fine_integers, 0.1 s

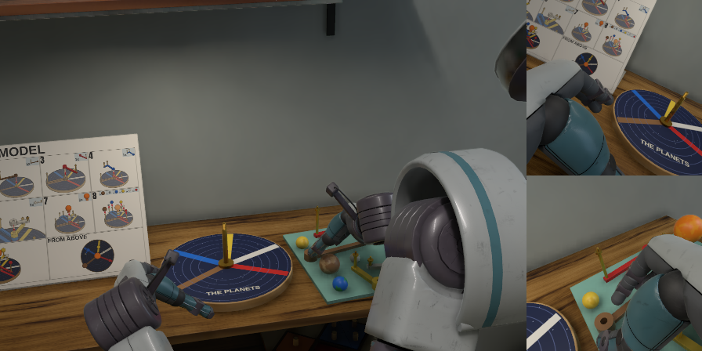R 603 214 57, 43 52 -74, 77 -64 -1, 23, tips 22 28 153, 22 88 155, 8 54 93. L 416 534 103, 48 -63 -62, -82 -57 -6, 119, tips 21 14 152, 30 -130 154, 6 -130 154. Base. Camera -573 572 757, 90 -18 -40, -20 -98 -2
60270,21387,5652,-24205,-11252,-9296,2264,2163,2784,15319,2249,8768,15454,823,5408,9280,41567,53356,10262,22308,-12134,11285,11900,2146,1355,15193,2992,-12960,15360,581,-13010,15448,0,0,0

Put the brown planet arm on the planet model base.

60813,21657,4853,-24189,-11251,-9285,2233,2147,2816,15385,2214,8764,15459,813,5404,9286,41599,53338,10295,22305,-12131,11264,11900,2133,1349,15194,2994,-12955,15362,580,-13005,15449,-2,1,1
